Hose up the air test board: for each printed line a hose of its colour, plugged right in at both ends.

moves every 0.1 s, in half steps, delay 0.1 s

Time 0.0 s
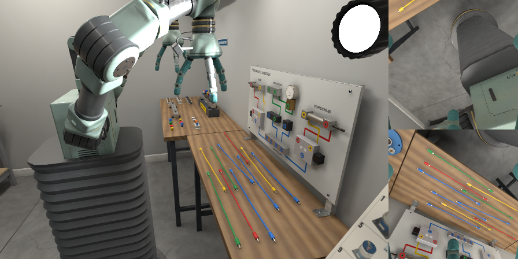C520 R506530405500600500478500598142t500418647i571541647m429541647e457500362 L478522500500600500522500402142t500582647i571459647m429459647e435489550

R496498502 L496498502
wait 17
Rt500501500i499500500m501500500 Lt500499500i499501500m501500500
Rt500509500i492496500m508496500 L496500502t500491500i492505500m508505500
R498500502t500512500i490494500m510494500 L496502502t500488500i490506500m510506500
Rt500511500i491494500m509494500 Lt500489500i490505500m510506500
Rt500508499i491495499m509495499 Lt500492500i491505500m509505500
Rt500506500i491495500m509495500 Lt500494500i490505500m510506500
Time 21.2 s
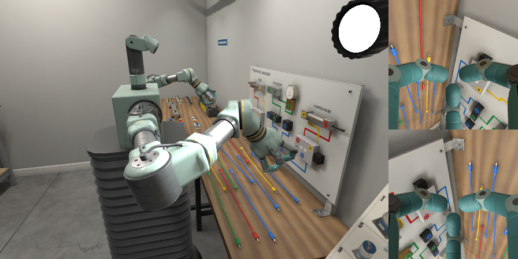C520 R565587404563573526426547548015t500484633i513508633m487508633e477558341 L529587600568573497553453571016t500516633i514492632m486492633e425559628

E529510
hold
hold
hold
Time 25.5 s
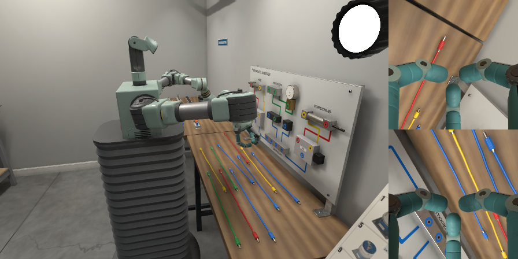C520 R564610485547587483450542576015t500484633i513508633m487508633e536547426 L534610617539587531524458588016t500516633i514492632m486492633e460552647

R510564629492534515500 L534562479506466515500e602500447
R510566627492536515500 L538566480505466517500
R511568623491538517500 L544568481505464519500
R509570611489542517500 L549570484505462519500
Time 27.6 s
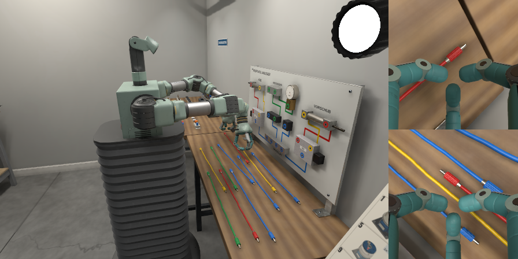C520 R566637526508588454486547587015t500484633i513508633m487508633e534564491 L551637613494588546489453588016t500516633i514492632m486492633e499559621

R508532447
R511548429
R513552433500498500500
R508546451
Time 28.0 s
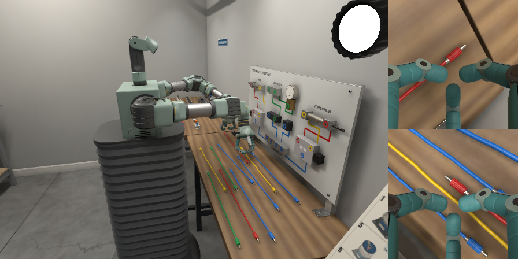C520 R568641520508588454486547587015t500484633i513508633m487508633e536566486 L551637613494588546489453588016t500516633i514492632m486492633e499559622

R502536474
R500524490
R500512498
R504504499
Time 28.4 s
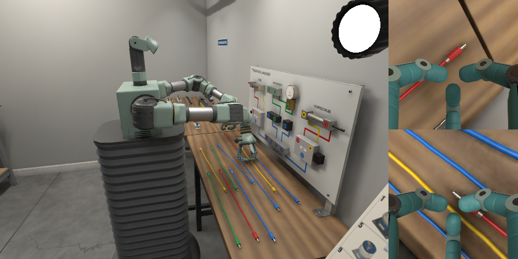C520 R569648514508588453485547587015t500484633i513507632m487508633e537571481 L551637613494588546489453588016t500516633i514492632m486492633e499559622

R506502499
R509502497i502503502
R509500497
R507492497i503504503
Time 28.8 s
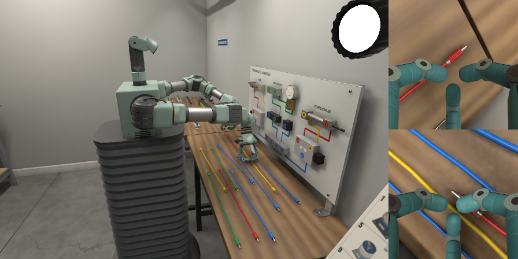C520 R571649514508588454485547587014t500484633i512505631m487508633e536572482 L551637613494588546489453588016t500516633i514492632m486492633e499559622

R502484500i503505504 L498496498
R496470515
R489458533
R487456546i499500500
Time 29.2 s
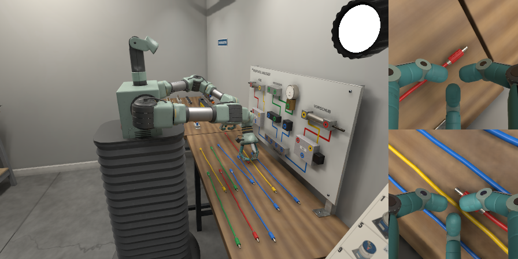C520 R572647515508588453485547587017t500484633i515509634m487508633e536571483 L551638613494588546489453588016t500516633i514492632m486492633e499559621

R486460550i499498499
R488474537
hold
hold
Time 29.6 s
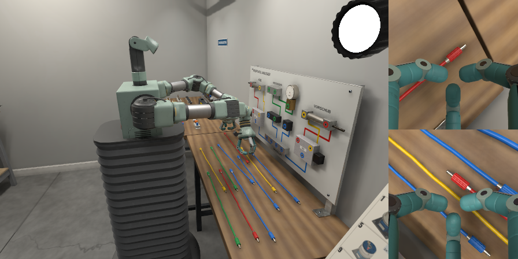C520 R570641523508588453485547587016t500484633i514509633m487508633e534568490 L551637613494588546489453588016t500516633i514492632m486492633e499558622

hold
hold
hold
R493508495 L498514502500498500500
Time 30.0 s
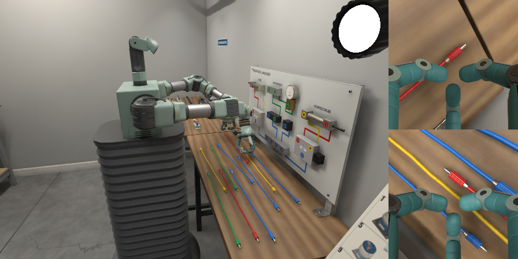C520 R570641523508588453485547587016t500484633i514508633m487508633e534568490 L551637613494588546489453588016t500516633i514492632m486492633e499558621

R491522493500498500500 L499534504500496500500
R489538490 L499554504
R489546490502498500500 L501560504502496500500
R491542491 L500554502
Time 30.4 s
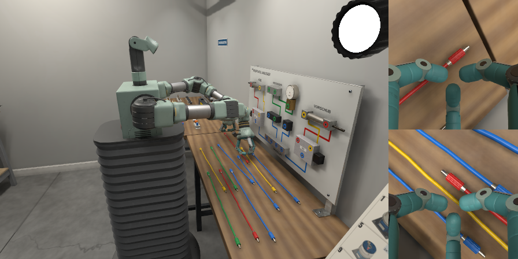C520 R569644523508588453485547587016t500484633i514508633m487508633e534570490 L551642614493589546488453588016t500516633i514492632m486492633e500562621

R491534493 L500542502
R493522495 L498526500
R494514497i500501500 L498514500
L498506498
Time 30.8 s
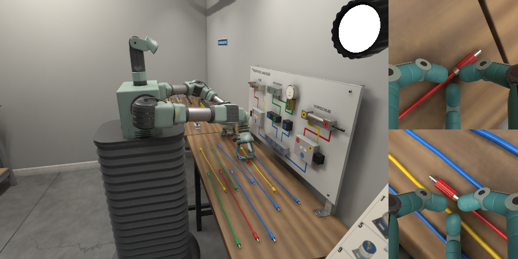C520 R568650522508588454484547587015t500484633i514506632m487508633e534574489 L551650615492588547487453587016t500516633i514492632m486492633e501567619

Ri501504501 L498502498
R496508497
Ri501505502
Ri501506503
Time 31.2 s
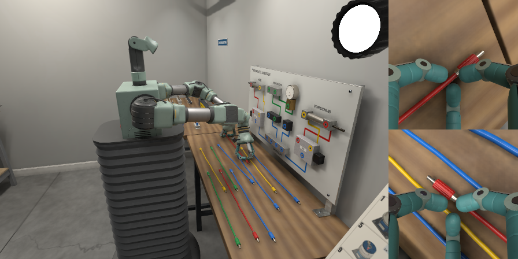C520 R568650522508589455484546587014t500484633i513505631m487507632e534574489 L551651614493588547487453587016t500516632i514492632m486492633e501568619

hold
Ri501507503 Lt500500501
Ri495501503m505498502
Ri489496502m511494502
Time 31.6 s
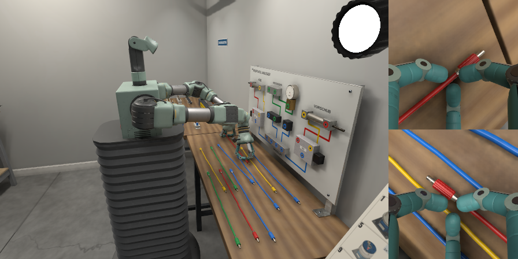C520 R568650522508589455484546587014t500484633i513506631m487507632e534574489 L551651614493588547487453587015t500516632i514492632m486492632e501568619

Ri488497501
Ri487498501m511494501 Lt500501501
Ri487498500m512495499
Ri487497499m514495496
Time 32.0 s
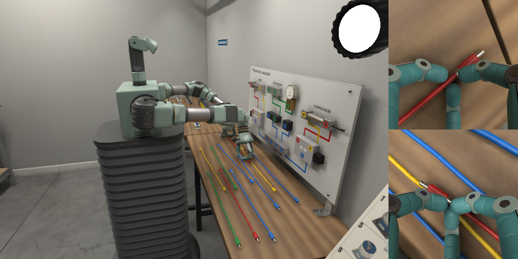C520 R568650523508589455484546587003t500484633i505501634m493501636e533574489 L551651614493588547487453587015t500515632i514492632m486492632e501568619

Ri486495496 Lt500502502
Ri488496495
Ri489497494
Ri490498494m514498493
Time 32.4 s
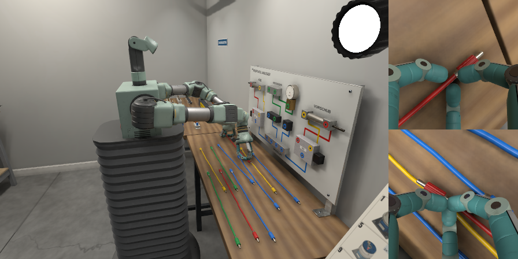C520 R567650524509589455484546587002t500484633i503498638m493498639e533574490 L551651614493588547487453587015t500515632i514492632m486492633e501568619

Lt500503503
hold
Lt500504503
hold
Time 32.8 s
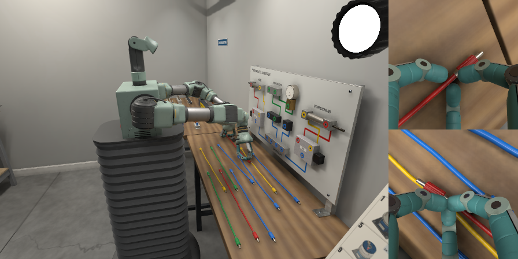C520 R568650523509589455484546587002t500484633i503497637m493497639e533574490 L551651614493588547487453587015t500515632i514492632m486492633e501568619

hold
Lt500504503
Rt500506500i497503495m507503494 Lt500497502i496502501m504502500
L498502502t500496501i496502500
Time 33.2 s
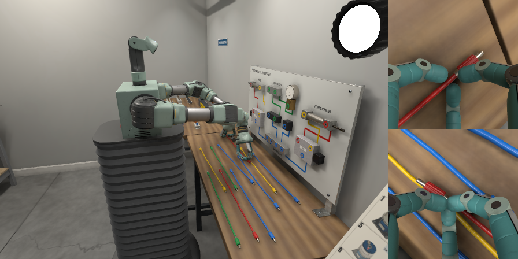C520 R568650523509589455484546587002t500484633i503497637m493497639e533574490 L551651614493588547487453587015t500515632i514492632m486492633e501568619

Rt500506500 Li496502500m504503500
Rt500505500 Lt500497501i495503500m505503500
Rt500505500i496500498 Lt500497501
Rt500505500m506500497 Lt500497502i495503500m505503500
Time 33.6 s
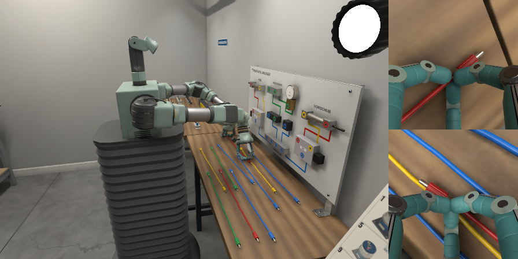C520 R568650523509589454484546587000t500490633i505501635m494501636e533574489 L551651614493588547487453587004t500509631i509495633m491495633e501568619

Rt500506499m506499496 Lt500496501i499501499m501500499
R497508493t500506499 Lt500495496i490506492m510505492
Rt500507499 L498502502t500487489i480512481m520512481
R496504497m505499497 L496500497t500481483i473516471m527516471
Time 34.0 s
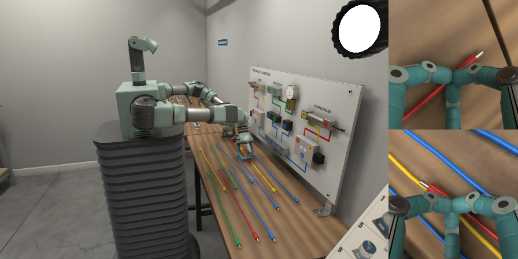C520 R568650522509589454484547587000t500492634i505502635m494502636e533574489 L551651614493588547487453587002t500507632i508495633m491495633e501568619

R494496499t500507498 L497490495t500480482i473515470m527516470
R493482503t500504497i495497496m506498495 L497474493i473515471
R495464507t500510492i487492488m515493487 L499456492
R494446509t500517486i478487477m524487476 L500442488
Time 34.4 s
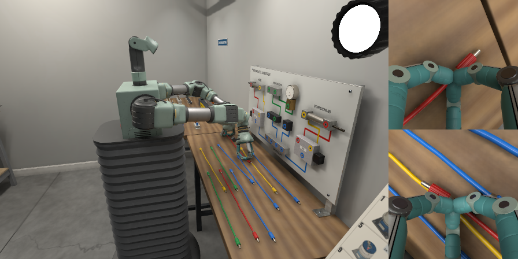C520 R568649523508588454484547587000t500493634i505504636m493503636e533574489 L551649614493588547487453587001t500507633i508497633m492496633e501567619

R495436507t500522479i472483464m530483463 L500436490
R493446503i472483465m530483464 L498446489
R496462499i472483466 L497460491
Rt500507494i491494491m510494491
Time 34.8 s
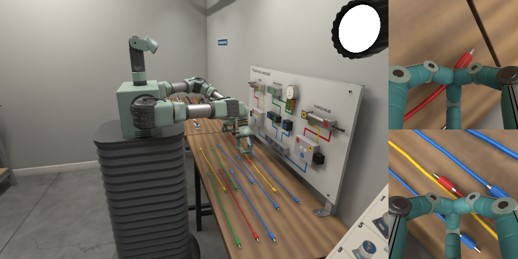C520 R567641524509588454484547587000t500494634i504503634m495503635e534568489 L551641613493588547487453587001t500507633i508497633m492496633e501561620

R498488498t500505496i494495493m507496493
R498494498i495495493
Rt500508494i491493490m510493489
Rt500505495i493494492m508494492
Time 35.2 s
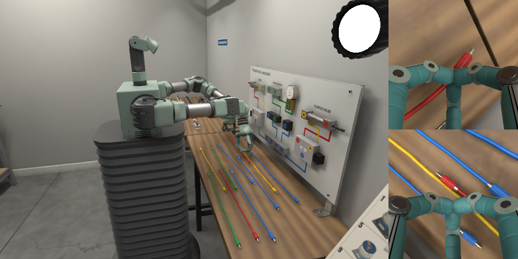C520 R567639524508588454484547587000t500493633i505503633m494503634e534566489 L552639612493588547487453587001t500507633i508497633m492496633e501560620

R497498495t500502498i497497497m504497496
R503508478t500500499i500499498m501499497
R513522456500498500500t500494500i505502499m495502498
R520534438t500490500i510505499m491504499
R521540434500496500500t500490501i510505500m491504500
R514540450t500494500i506504500 L498496498
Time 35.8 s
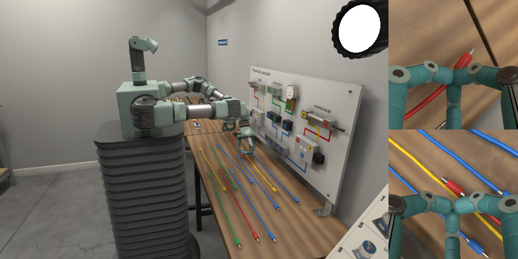C520 R569642519509588454484547587007t500488632i510505632m490504632e536568485 L552639612493588547487453587001t500507633i508497633m492496633e501560620

R507534471t500498500i502501500m498502500
R500524488500498500500
R495512495t500501500
R488504496i499500500m501500500
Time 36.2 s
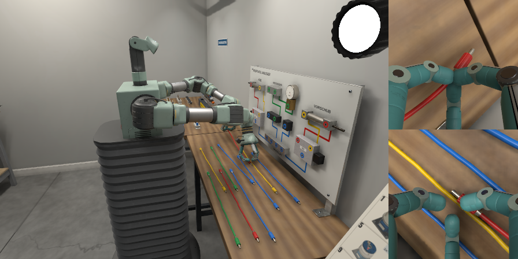C520 R572648513509588454482547587020t500482633i515508632m484508633e537572480 L552639612493588547487453587001t500507633i508497633m492496633e501560620

R485502494t500501500i500501502
R481500493t500501500i500501502m501500500
R481498493i500502503
R485492494t500501500m501500500
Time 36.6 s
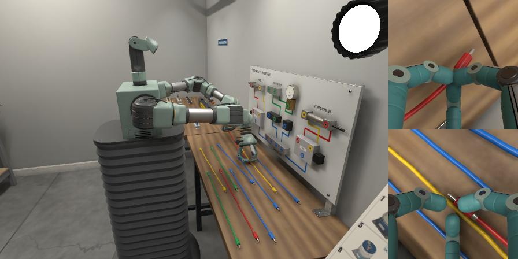C520 R570649513509588454482547586017t500483633i514507632m485508633e537572479 L552639612493588547487453587001t500507633i508497633m492496633e501560620

R490482498i499500500
R492470513
R493458529
R493456545i500500499
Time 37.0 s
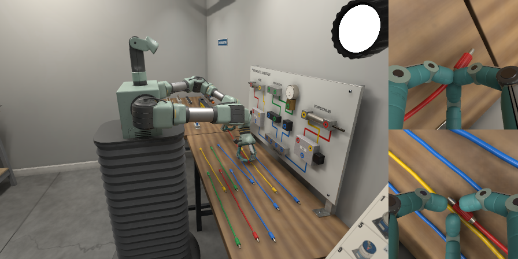C520 R568647513509588454482547586016t500484632i514508633m486508632e538570478 L552639612493588547487453587001t500507633i508497633m492496633e501560620

R492460551
R491472541
hold
hold
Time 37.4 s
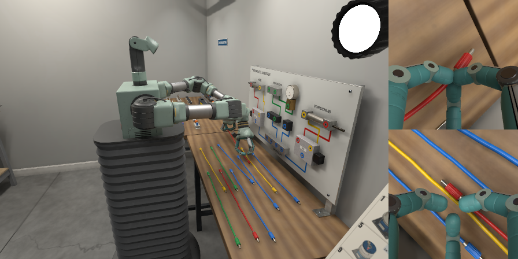C520 R567641521509588454482547586016t500484633i513508632m486508632e536567486 L552639612493588547487453587001t500507633i508497633m492496633e501560620

hold
hold
hold
hold
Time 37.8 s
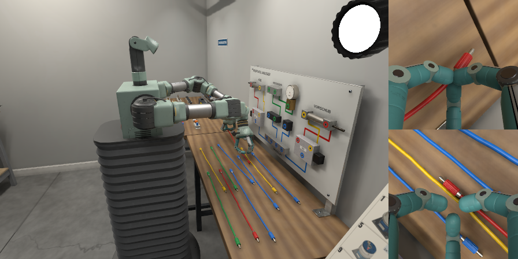C520 R567641522509588454482547586016t500484633i514508632m486508632e535567486 L552639612493588547487453587001t500507633i508497633m492496633e501560620

R503512496500502498500
R509526495500504498500
R513540492500506500500
R513546492500506500500
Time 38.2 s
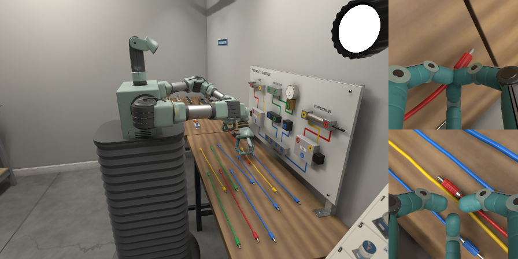C520 R568643522509588454483547587016t500484633i514508632m486508632e535568487 L552639612493588547487453587001t500507633i508497633m492496633e501560620

R509542493
R505534495
R501520496
R498512498
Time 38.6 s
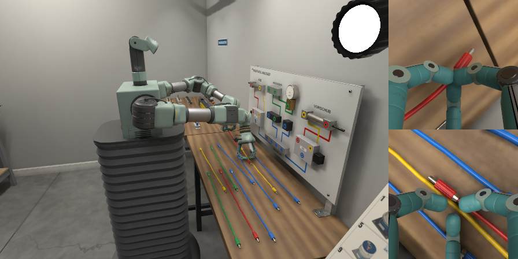C520 R570650521508588454485547587016t500484633i513508632m486508632e533574489 L552639612493588547487453587001t500507633i508497633m492496633e501560620

Ri501501502
hold
Ri502502503
Ri502503503
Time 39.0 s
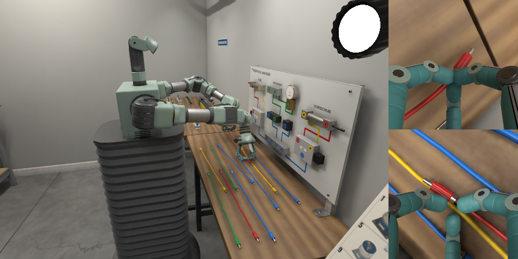C520 R570651522508588454485547587015t500484632i513506631m486508632e533576490 L551639612493588547487453587001t500507633i508497633m492496633e501560620

R497504493i502503504
Ri502504504
Ri490497502m509495502
hold
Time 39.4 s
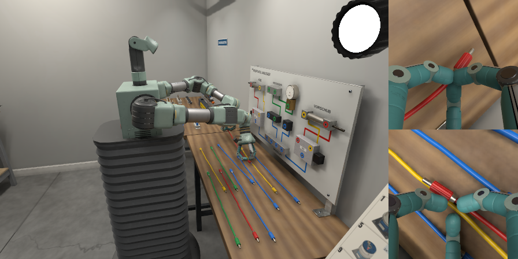C520 R570651522508588454485547587015t500484632i513506631m486508633e533576490 L552639612493588547487453587001t500507633i508497633m492496633e501560620

Rt500500501i490498501m509495501
Ri494500500m510496501
hold
Rm511496499
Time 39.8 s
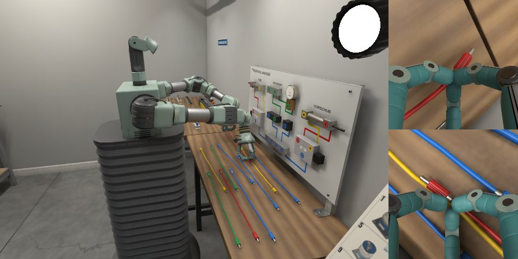C520 R570650522508588454485547587007t500484633i509502634m491503637e533576490 L551639612493588547487453587001t500507633i508497633m492496633e501560620

Rm512495497
Rm513495496
Rm513494495
Rm514494494
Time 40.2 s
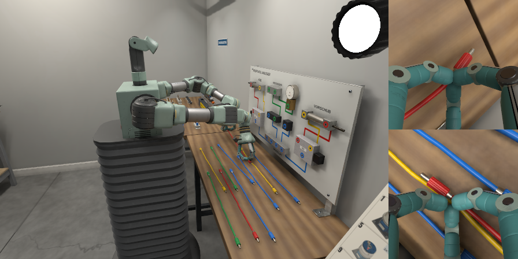C520 R570650523508588454485547587006t500484633i510501635m493502639e533575490 L552639612493588547487453587001t500507633i508496633m492496633e501560620

hold
Rm513495493
hold
hold
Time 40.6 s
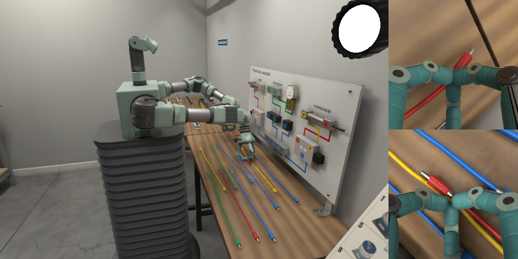C520 R570650522508588454485547587006t500484633i511501635m494500639e533575490 L552639612493588547487453587001t500507633i508496633m492496633e501560619

hold
Rt500504500i494503498m506499494
Rt500506500m506500494
Rt500506500m506500494
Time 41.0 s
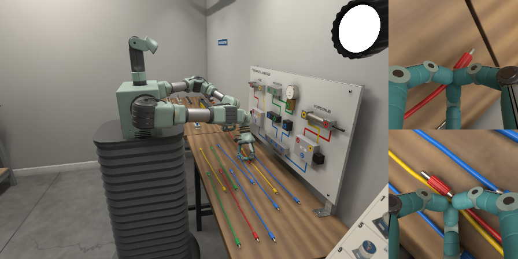C520 R570650522508588454485547587005t500486633i511501634m494500638e533575490 L552639612493588547487453587001t500507633i508496633m492496633e501560619

Rt500506500i496503499 Lm527515470
Rt500506499
Rt500506499
Rt500506499i497503500
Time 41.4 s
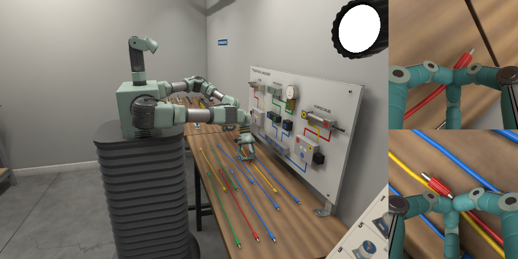C520 R570651522508588454485547587002t500492634i511502633m493502637e533576490 L552639612493588547487453587001t500507633i508496633m492496633e501560619

Rt500507499m507498496
Rt500507498i498502499
R497504495t500506495i492499496m512494491
R496500497t500513489i483493488m522489481
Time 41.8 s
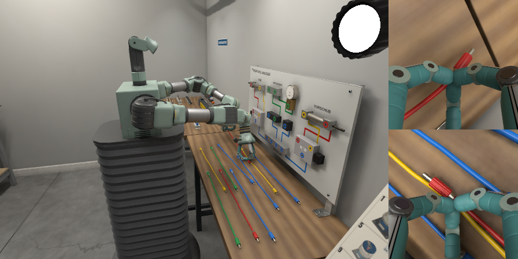C520 R570651522508588454485547587001t500494635i511503633m493503637e533576490 L552639612493588547487453587001t500507633i508496633m492496633e501560619

R496486501t500519482i475489478m529484468
R495470503t500522478i473488474m531483462
R495448505
R495436505
